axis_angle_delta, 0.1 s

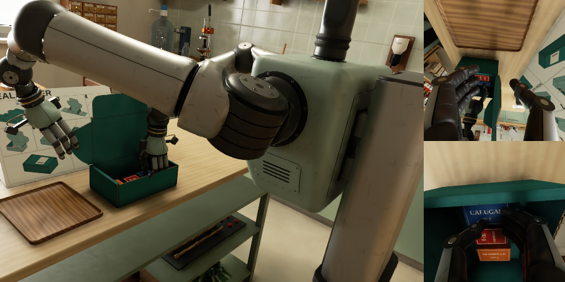R 573 -9 857, 4 7 -100, -100 2 -4, 25, tips 0 -22 145, 23 20 145, 0 20 146, -23 21 146. L 656 251 991, -6 -42 -90, 100 -2 -6, 55, tips 0 37 145, 23 -35 147, 0 -35 146, -23 -35 147. Base. Camera -193 650 1380, 58 -74 -35, -75 -65 12

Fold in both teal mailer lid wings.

right position: 0.1 0.0 -0.7; rotation: 0.80 -0.58 0.16 0.8; gripper: 2.7; thumb: 0.0 0.0 0.0; index: 0.0 0.4 0.4; middle: 0.0 0.1 0.1; ring: 0.0 0.0 0.0
left position: -0.6 -2.8 -0.7; rotation: 0.12 -0.99 0.01 2.2; gripper: 5.6; thumb: 0.0 0.0 0.0; index: 0.0 0.0 0.0; middle: 0.0 0.0 0.0
base: 0.0 0.0 0.0
